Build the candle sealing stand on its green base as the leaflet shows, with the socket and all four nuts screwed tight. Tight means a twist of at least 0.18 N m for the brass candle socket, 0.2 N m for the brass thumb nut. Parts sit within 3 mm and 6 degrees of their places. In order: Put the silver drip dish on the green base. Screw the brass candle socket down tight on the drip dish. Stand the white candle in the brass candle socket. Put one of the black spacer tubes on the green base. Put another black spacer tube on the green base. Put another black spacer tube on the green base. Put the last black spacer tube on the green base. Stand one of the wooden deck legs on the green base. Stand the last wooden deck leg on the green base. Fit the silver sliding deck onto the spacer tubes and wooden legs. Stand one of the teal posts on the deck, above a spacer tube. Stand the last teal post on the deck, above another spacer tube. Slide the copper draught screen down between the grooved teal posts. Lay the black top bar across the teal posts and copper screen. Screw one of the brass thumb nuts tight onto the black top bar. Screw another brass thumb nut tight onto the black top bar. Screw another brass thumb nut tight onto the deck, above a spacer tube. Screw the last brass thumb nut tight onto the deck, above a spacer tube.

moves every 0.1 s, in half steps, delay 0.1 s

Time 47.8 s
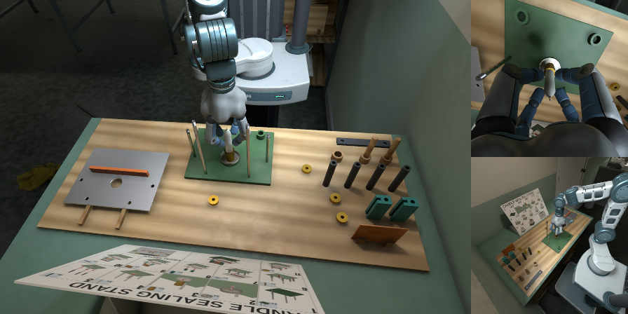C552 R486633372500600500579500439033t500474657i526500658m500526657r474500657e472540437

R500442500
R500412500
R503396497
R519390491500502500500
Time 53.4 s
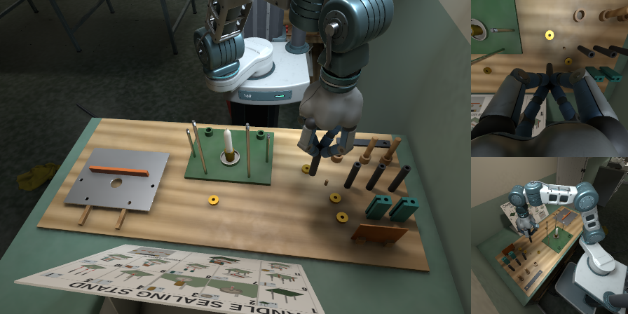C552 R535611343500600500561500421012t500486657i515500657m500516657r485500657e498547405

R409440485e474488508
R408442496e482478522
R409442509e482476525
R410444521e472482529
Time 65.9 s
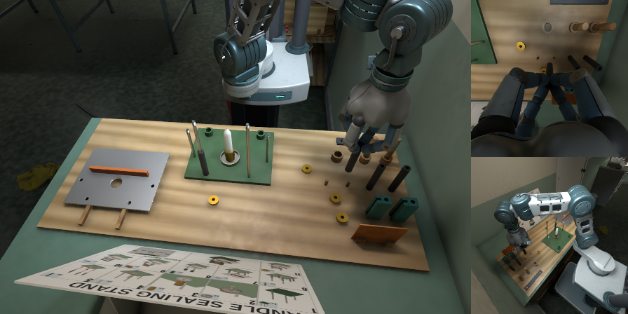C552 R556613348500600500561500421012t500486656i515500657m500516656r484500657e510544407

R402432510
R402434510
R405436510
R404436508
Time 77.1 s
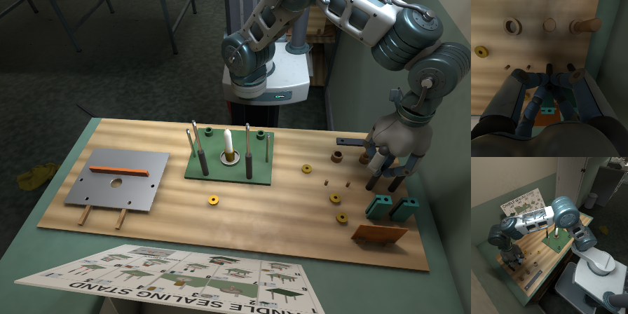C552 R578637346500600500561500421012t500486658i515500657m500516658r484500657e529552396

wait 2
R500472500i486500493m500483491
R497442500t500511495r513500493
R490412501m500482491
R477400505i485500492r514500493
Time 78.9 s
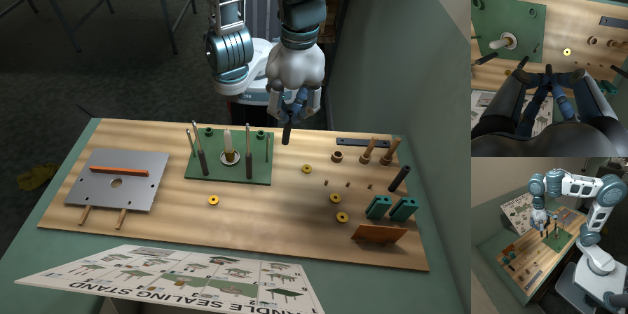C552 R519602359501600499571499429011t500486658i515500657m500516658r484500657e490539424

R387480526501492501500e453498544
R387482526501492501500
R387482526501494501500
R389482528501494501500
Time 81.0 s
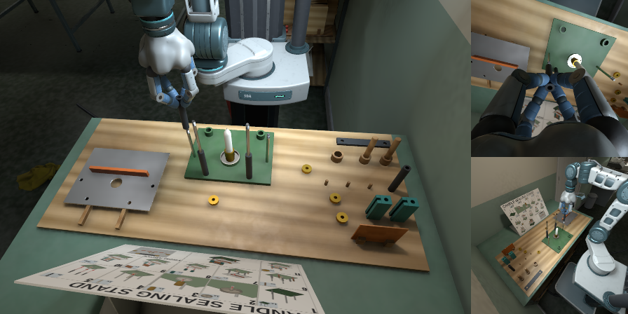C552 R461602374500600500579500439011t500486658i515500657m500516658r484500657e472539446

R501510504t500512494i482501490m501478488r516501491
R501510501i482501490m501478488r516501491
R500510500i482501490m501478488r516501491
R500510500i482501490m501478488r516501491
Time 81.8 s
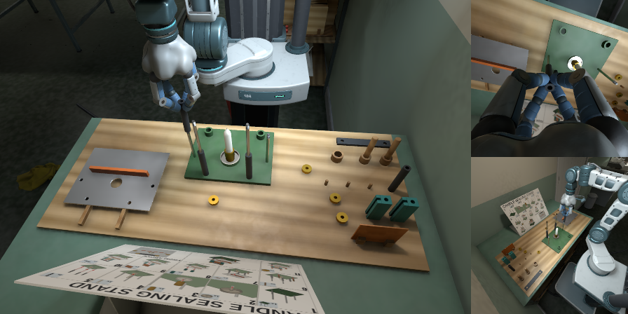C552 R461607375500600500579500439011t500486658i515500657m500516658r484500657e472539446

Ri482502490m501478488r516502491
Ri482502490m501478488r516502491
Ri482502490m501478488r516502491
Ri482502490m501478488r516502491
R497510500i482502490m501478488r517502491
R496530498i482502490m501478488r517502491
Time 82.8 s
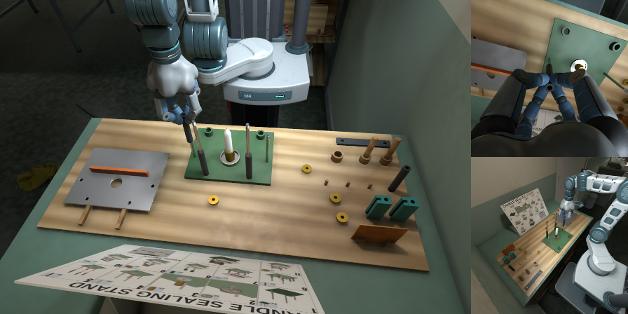C552 R460620375500600500579500439011t500486658i515500657m500516658r484500657e472539444

R500566500i482502490m501478488r517502491
R500556500i482502490m501478488r517502491
R500542500i482502490m501478488r517502491
R500526500i482502490m501478488r517502491
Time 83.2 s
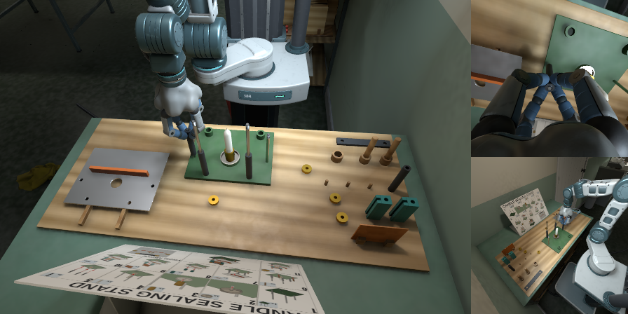C552 R460631375500600500579500439011t500486658i515500657m500516658r484500657e471539441

R500514500i482502490m501478488r517502491
Ri482502490m501478488r517502491
Ri482502490m501478487r517502490
Ri482502490m501478487r517502490
Ri482502490m501478488r517502491
Rt500509496i486502493m501483491r513502493
Rt500503499i495501498m500494498r504501498
Rt500499500i501500500m500501500r499500500
Rt500497500i503500500m500503500r497500500
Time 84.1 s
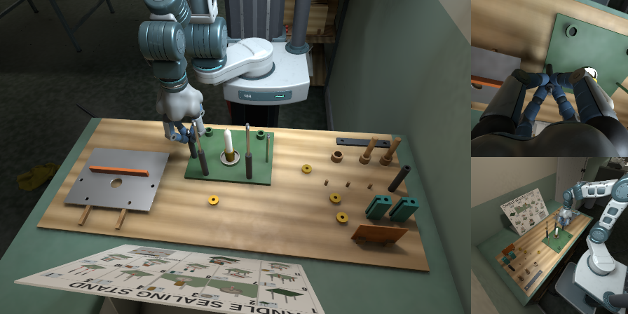C552 R460634375500600500579500439013t500485658i515500658m500517659r484500657e471539440

Rt500495499i505500499m500505499r495500499
Rt500489499i510500499m500509499r489500500
Rt500491499i508500500m500507499r492500500
Rt500495500i505500500m500504500r497500501
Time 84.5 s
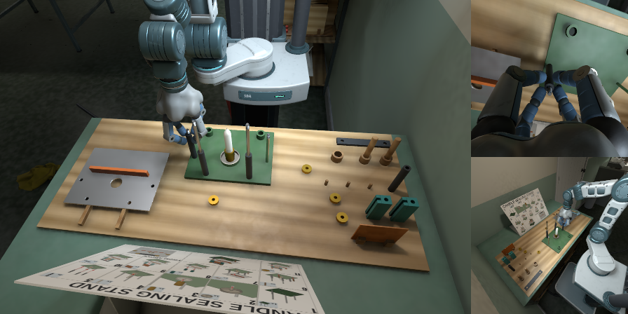C552 R460634375500600500579500439030t500475657i524500657m500525658r475500657e471539440

hold
hold
R500474500t500499500i501500500m500501500r499500500
R501446501e498500524
R514420503e500500533
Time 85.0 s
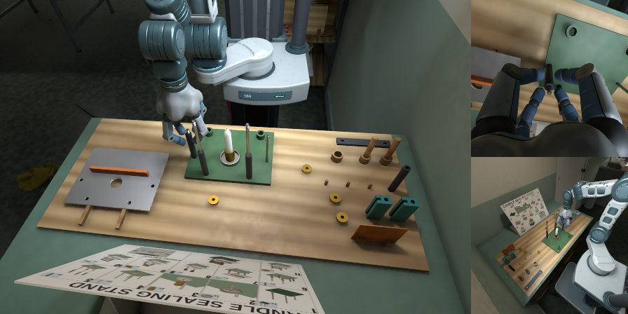C552 R460630375500600500579500439033t500474657i526500657m500526658r475500657e471539442

R530410505500502500500
R561424506500504500500
R589450510501504499500
R606478513501506499500
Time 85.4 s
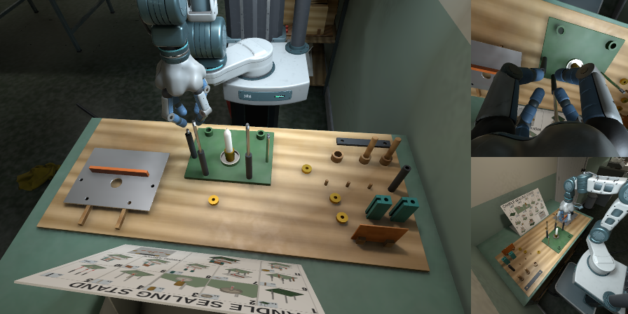C552 R467615376500600499578500438034t500473657i526500657m500527658r474500657e472539448

R611496513501506499500
R614504513501506499500
R614506513501504499500
R614506513501504499500
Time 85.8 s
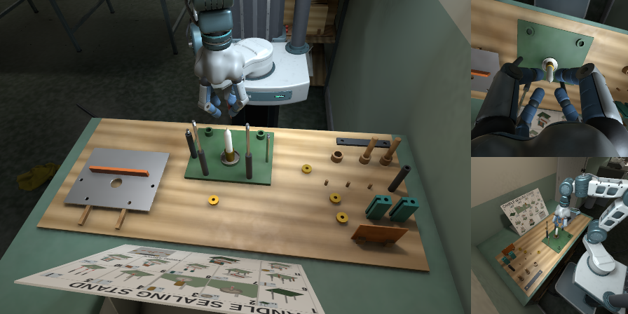C552 R492613379500600499575500434034t500473657i526500657m500527658r474500657e474540448

R614506511501506499500
R614506505501506499500
R613506498501506499500
R614506489501506499500
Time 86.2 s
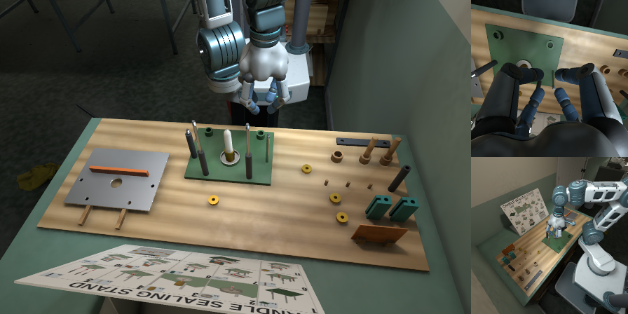C552 R515614380499600500572500431034t500473657i526500657m500527658r474500657e479540440

R611506481500506500500
R608506469499506499500
R604506462499506499500
R600504452500506497500
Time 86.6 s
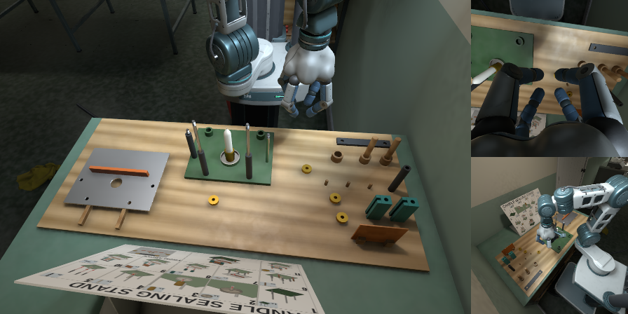C552 R535615377499600500569501428034t500473657i526500657m500527658r474500657e489539431

R598504446499504499500
R597506442499504499500
R595506441499506499500
R594506439499506499500
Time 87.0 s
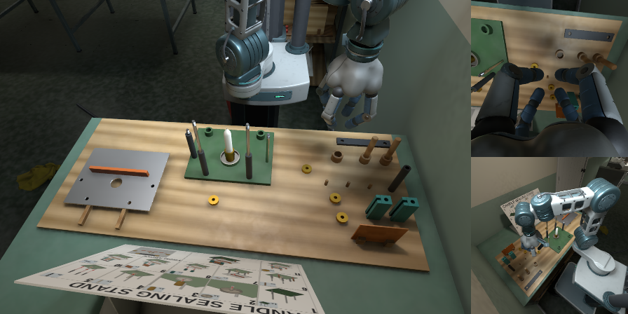C552 R556616366499600500567501425034t500473657i526500657m500527658r474500657e507540417

R594504439499506499500
R594504439499506499500
R594506439499506499500
R589516443497504500500
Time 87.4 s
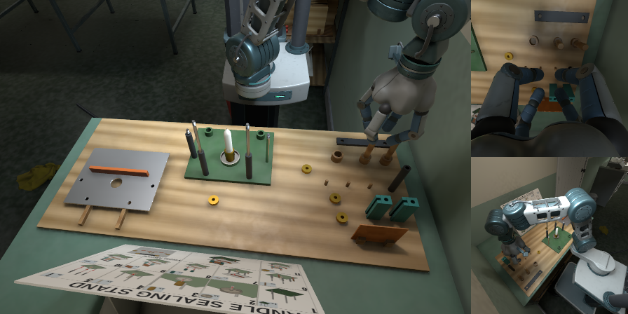C552 R578617352499600501563501422034t500473657i526500657m500527658r474500657e530548401

R578526451497504500500
R548536469
R516540485
R497526497
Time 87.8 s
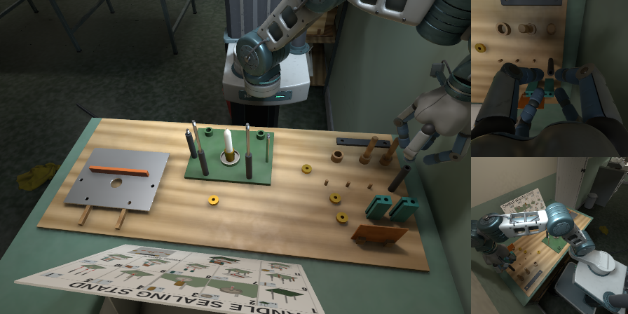C552 R592623344499600501561501421035t500473657i526500657m500527658r474500657e542554395

hold
R500500500499500499500
hold
hold
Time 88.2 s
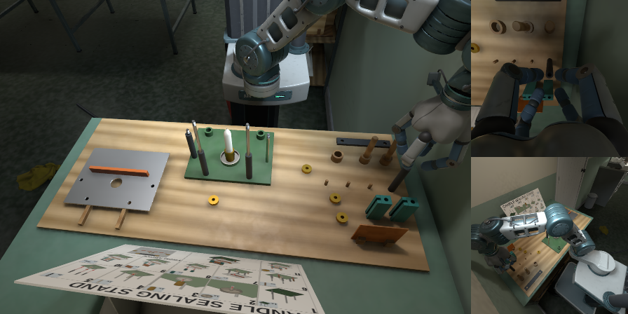C552 R591625344500600500561500421034t500473657i526500657m500527658r474500657e541554395

R499524501e495508494
R499548501
R497556500
R500546500
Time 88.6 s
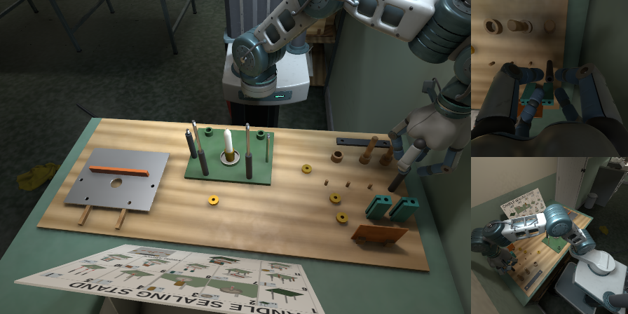C552 R591632344500600500561500421034t500473657i526500657m500527658r474500657e541555394

R501528501
hold
hold
hold
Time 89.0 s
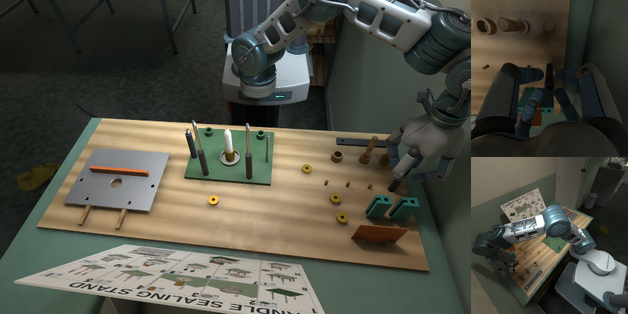C552 R591637344500600500561500421035t500473657i526500657m500527658r474500657e541557394

Rt500505500i496500500m500494500r505500500
hold
Ri496500500m500494500r505500500
Rt500505500i496500500m500494499r505500500
Ri496500500m500494499r505500500
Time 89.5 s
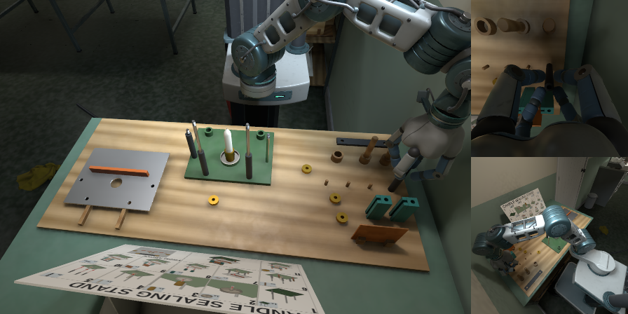C552 R591637344500600500561500421024t500478657i522500657m500521658r478500657e541557394

Rt500505500i496500500m500495500r505500500
Rt500505500i495500500m500496500r505500500
Rt500505500i495500500m500498500r505500500
Rt500499500i495500500m500501500r500500499
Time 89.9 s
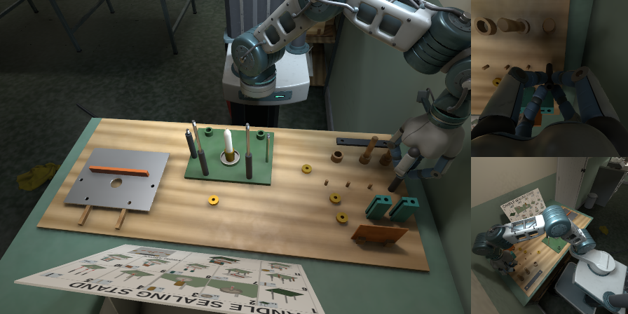C552 R591637344500600500561500421015t500483658i518500657m500516658r483500658e541557394

Rt500503498i497500498m500495497r505500497
Rt500508496i490500495m500487494r512500494
Rt500510495i488500493m500485493r515500493
hold
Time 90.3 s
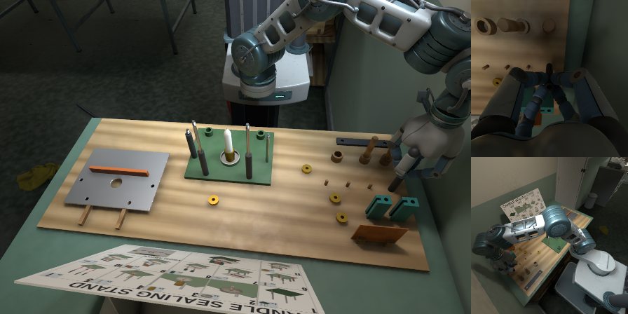C552 R591637344500600500561500421013t500484657i516500657m500515657r484500657e541557394

Rr513500494
hold
hold
R500476500
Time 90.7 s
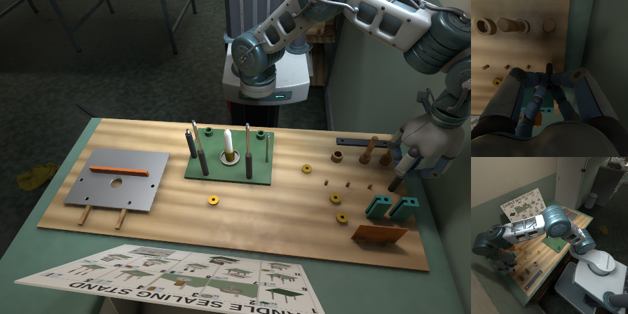C552 R591637344500600500561500421012t500484657i516500657m500515657r485500657e541557394

R496450501
R476430506500502500500
R454426513500504500500
R426438520500508500500t500509496r514500493
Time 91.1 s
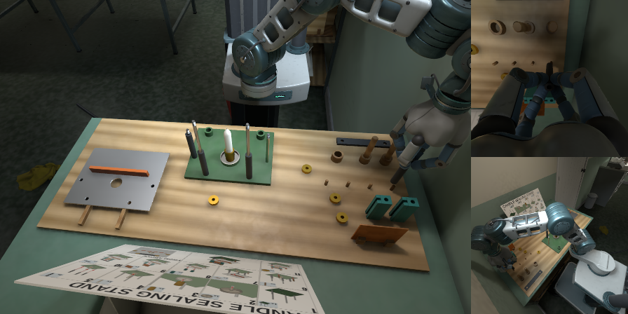C552 R587624345500600499560500420012t500484657i516500657m500515657r485500658e536552397

R410456527500510500500t500510495i486500492m500484491r516500491
R400464528503510500500t500511494i484500491m500483490r517500490
R400466528503508500500t500512494m500482490r518500490
R400466528501508501500
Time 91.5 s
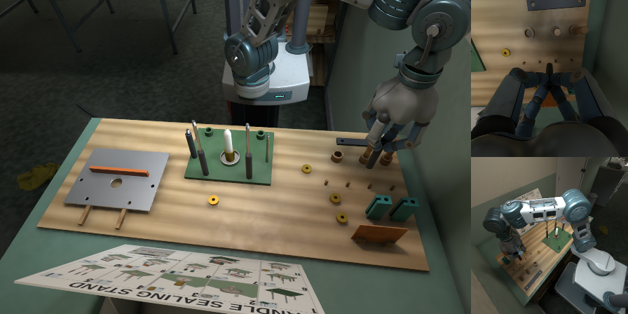C552 R570617350501600499555499416012t500484657i515500657m500515657r485500657e524546403

R400466528501510501500
R400466528501510501500
R400466528501510501500
R400466528501510501500
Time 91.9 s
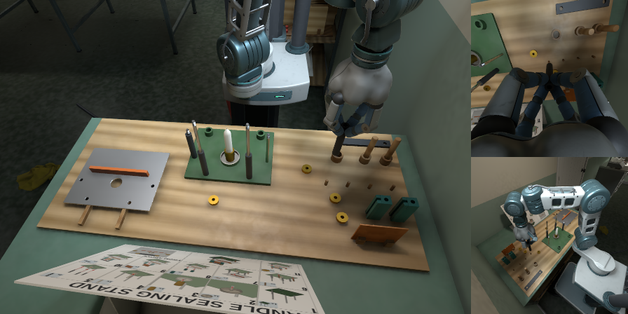C552 R549610356500600499549499413011t500484657i515500657m500515657r485500657e508541413

R400464528501510501500
R400466528501510501500
R400466528501510501500e442496546
R403468528501508501500
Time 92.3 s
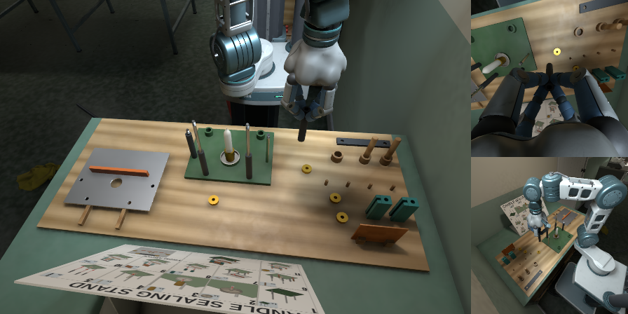C552 R529603362500600499543499410011t500484657i515500657m500515657r485500657e495539424

R409472526501508501500
R437496518500506500500
R467518509501504499500
R489520502
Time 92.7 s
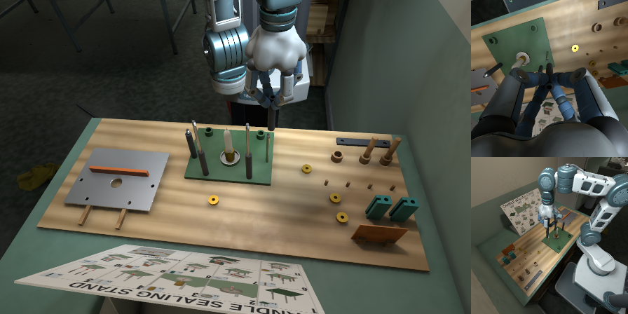C552 R513600366500600499539499408011t500484657i515500657m500515657r485500657e486539433

R497508500
hold
hold
hold
R501502501
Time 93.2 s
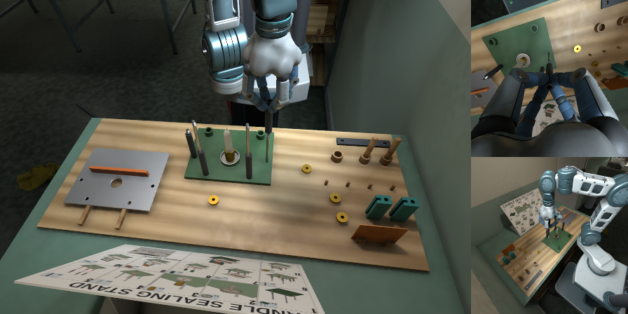C552 R512601366501600500538500408011t500484657i515500657m500515657r485500657e485539433

R501504504500500503500
R503508506
R503510506500500500500
R500510503
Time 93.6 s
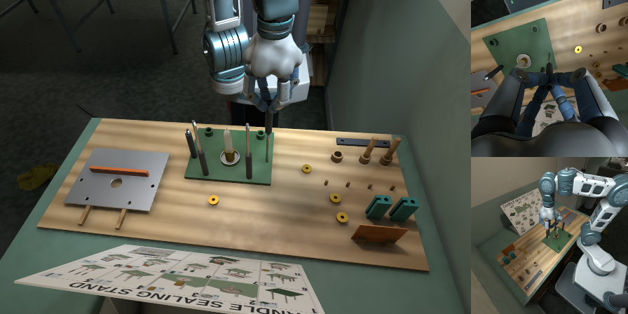C552 R512603367500600500538500408011t500484657i515500657m500515657r485500657e485539434

R499510501
R500512500
R500512500
R500510500
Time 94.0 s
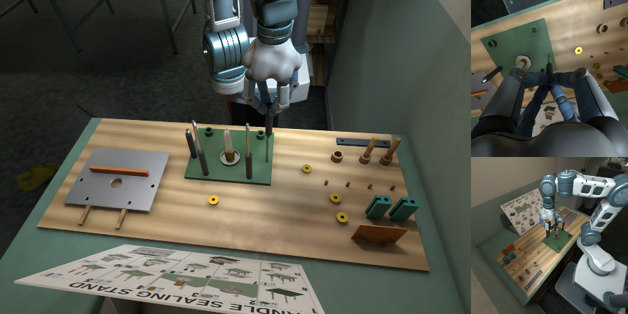C552 R512605367500600500538500408011t500484657i515500657m500515657r485500657e485539434

R500510500i483500490m499482490
R500510500
hold
Rt500510495i486500492m499485492r515500491
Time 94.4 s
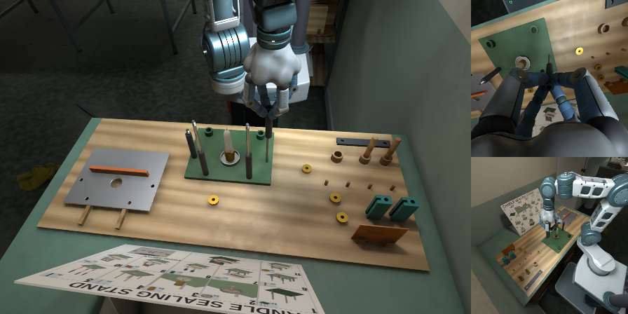C552 R512607367500600500538500408011t500484657i515500657m500515657r485500657e485539434

Rt500508496i489500494m499488494r513500493
Rm499488494
R500502500m499488494
R501518501m499488494
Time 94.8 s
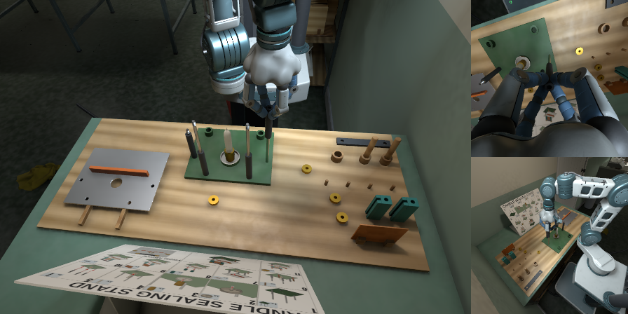C552 R512607367500600500538500408012t500484657i516500657m500515657r485500657e485539434

R501538501
R500556503
R499566501t500509496i486500493m499486493r514500493
R499572501t500510495i484499491m499484491r516499491
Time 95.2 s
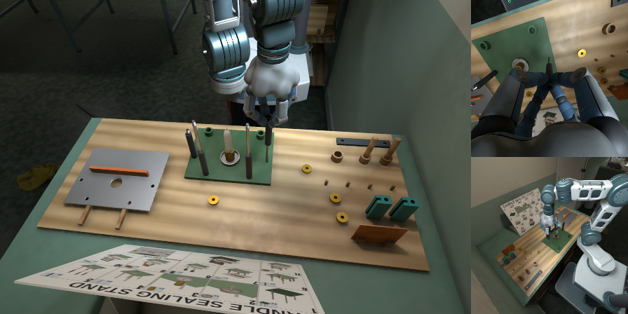C552 R512616368500600500538500408012t500484657i516500657m500515657r485500657e485539433

R500570500t500512494i483499490m499482490r518499490
R500560500m499482490
R500550500m499483490
R500534500m499483491
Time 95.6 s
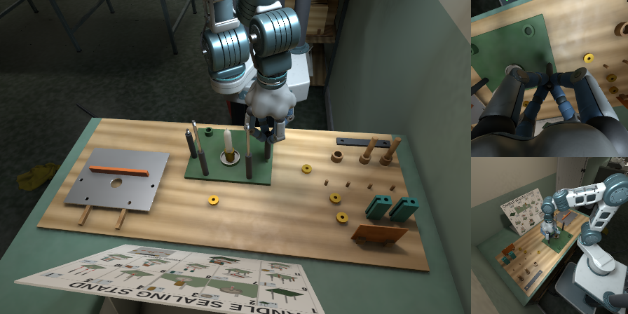C552 R512630368500600500538500408012t500484657i515500656m500515657r485500657e486539430

R500520500
Rt500510496i486499493m499485493r515499492
R500502500t500508496i489499494m499488494r513499493
R500500500i489499494m499488494
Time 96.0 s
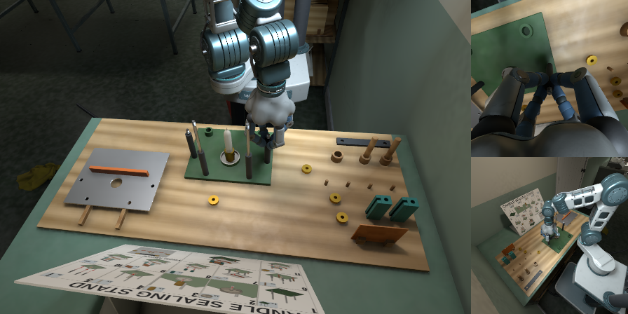C552 R512634368500600500538500408012t500484657i516500657m500515657r485500657e487539428

Ri488499494m499488494r513499494
Ri488499494m499487494r513499494
Rt500504498i494500497m499494497r507500497
Rt500500501i501500500m500500499r500500499
Rt500498500i502500500m500502500r498500500
Rt500496500i504500500m500504500r496500500
Rt500492499i508500500m500509500r492500500
Rr492500500
Ri505500500
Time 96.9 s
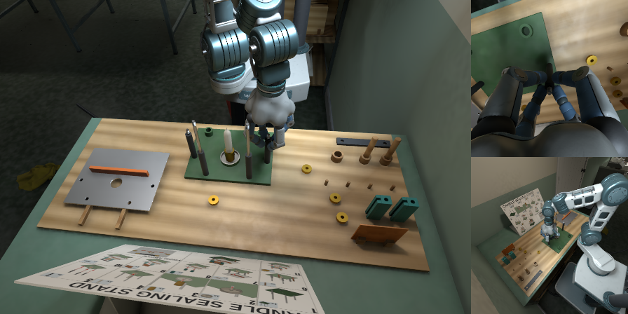C552 R512634368500600500538500408025t500478657i522500657m500521657r479500657e487539428

Rm500502500r498500500
hold
hold
R500476500t500499500i501500500m500501500r498500500
R503448500
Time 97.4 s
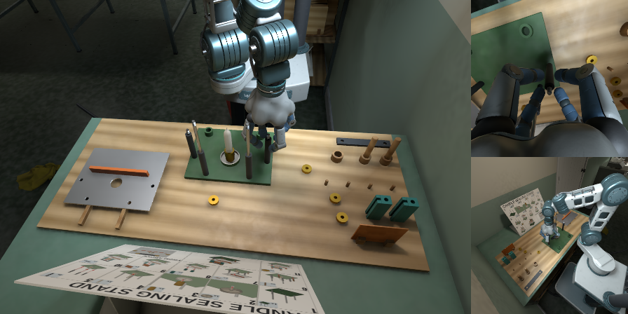C552 R512634368500600500538500408031t500475657i525500657m500525657r475500657e487539428

R511422500500498500500r499500500
R528412501m500501500
R558426500501494501500
R585452500501490501500
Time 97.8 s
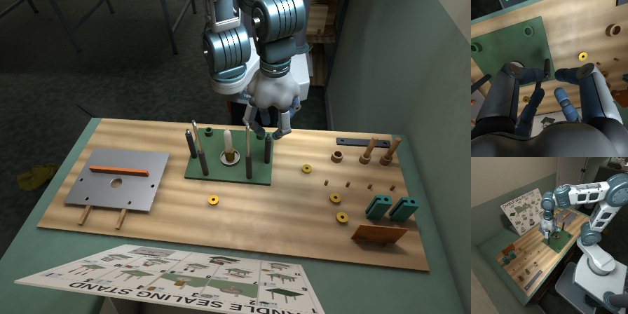C552 R516617368500600499539499408033t500474657i526500657m500526658r474500658e487539432

R603482499501488501500
R610500500500488500500
R612510502500488500500
R610510500501488499500
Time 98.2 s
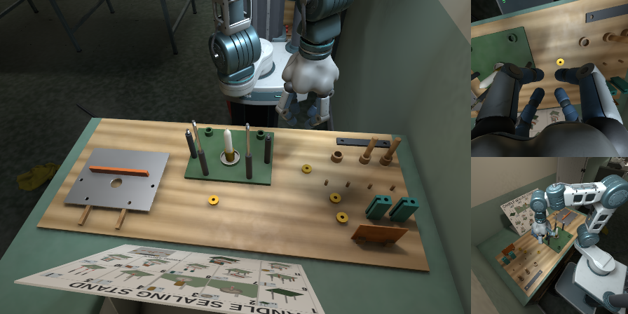C552 R537614368499600500547500411034t500474657i526500657m500526658r474500658e497539424

R609512499501488499500
R609510499499488499500
R610510500499488499500
R608512500499488499500
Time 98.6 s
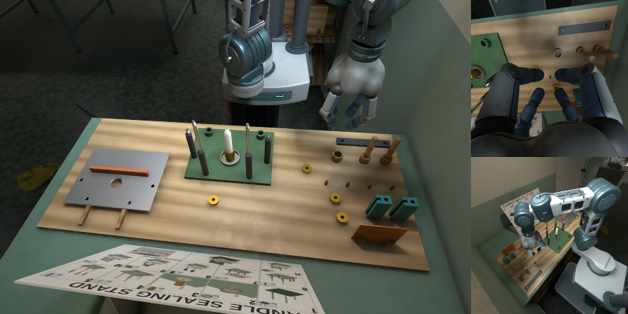C552 R560616368499600500554500416034t500474657i526500657m500526658r474500658e512540417

R599522500499488499500e568516467
R586532501499490499500
R551538502
R518538499
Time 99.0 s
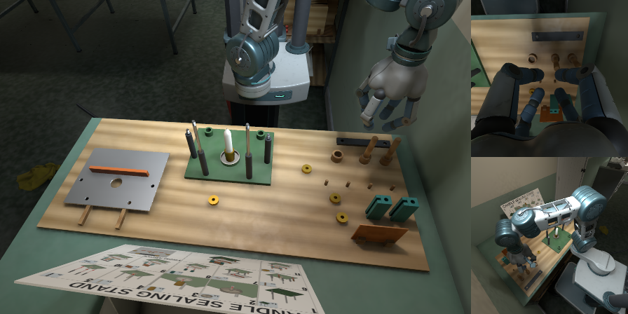C552 R578620368499600500560500420034t500474657i526500657m500526658r474500658e522542412

R499526499
hold
hold
R500498500500498500500
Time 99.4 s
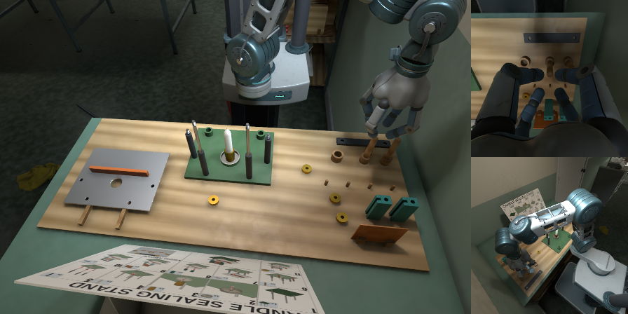C552 R581626368500600500560500420034t500474657i526500657m500526658r474500657e525543410

hold
R500500500
R499514501
R499538501
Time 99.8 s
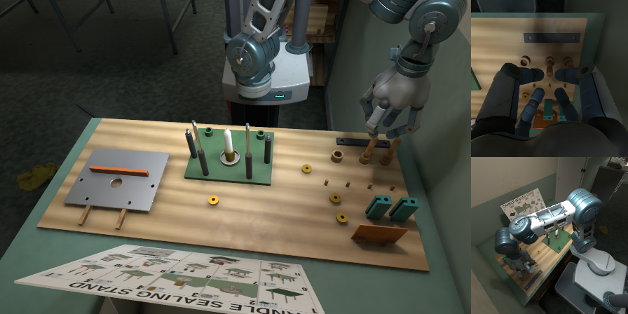C552 R581626368500600500561500421034t500474657i526500657m500526658r474500657e525543410

R499552501
R500552500
R500536500
R500516500
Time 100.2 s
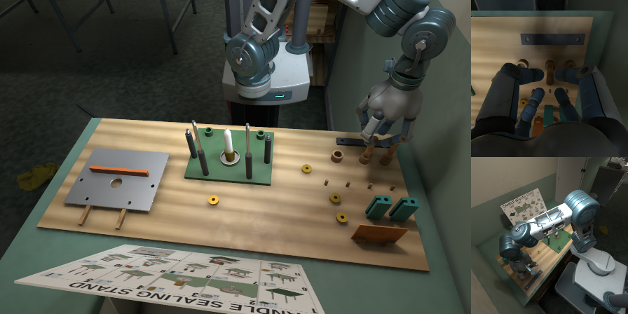C552 R580636368499600500561500421034t500474657i526500657m500526658r474500657e527545408

R501504501
hold
hold
Rt500504500i496500500m500495500r505500500
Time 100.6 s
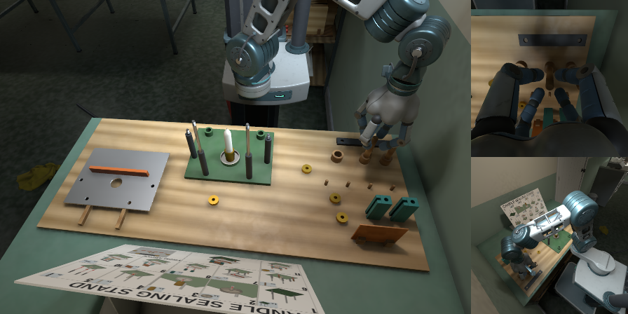C552 R581637368500600500561500421034t500474657i526500657m500526658r474500657e527545408

hold
Rt500504500m500495500r505500500
Rt500504500i496500500m500495500r505500500
Rt500504500i496500500m500495500r505500500
Rt500504500i496500500m500495500r505500500
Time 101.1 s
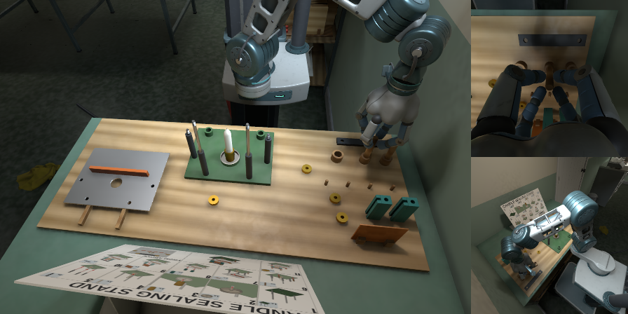C552 R581637368500600500561500421022t500479657i521500657m500520658r480500658e527545408

Rt500504500i496500500m500495500r505500500
Rt500504501i496500501m500495500r505500500
Rt500504501i496500501m500495500r505500500
Rt500499500i495500500m500499500r501500500
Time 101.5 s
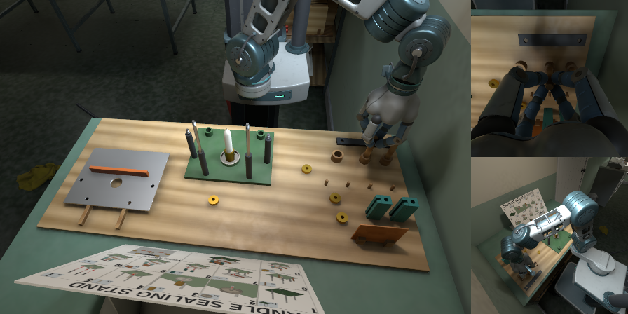C552 R581637368500600500561500421013t500484658i517500658m500515658r485500658e527545408

Rt500504497i494500496m500493496r507500496
Rt500509495i487500493m500486492r514500492
hold
Ri488500493
